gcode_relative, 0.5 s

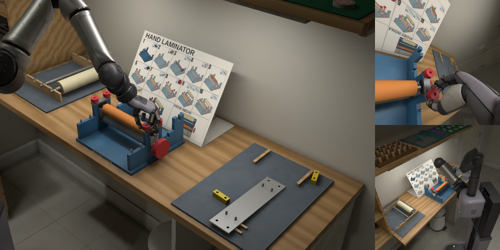R 78 -554 1001, -1 1 -100, -8 -100 -1, 19, tips 12 23 104, 20 55 105, 5 56 105, -8 36 47. Base. Camera -1134 -585 1779, 84 -7 -54, -6 -100 2

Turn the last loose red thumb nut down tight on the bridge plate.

G91 G1 X-0.5 Y-0.6 Z0.1 A0.0 B0.0 C-0.6 S4.6
M100 (thumb) 0.6 -2.7 0.7
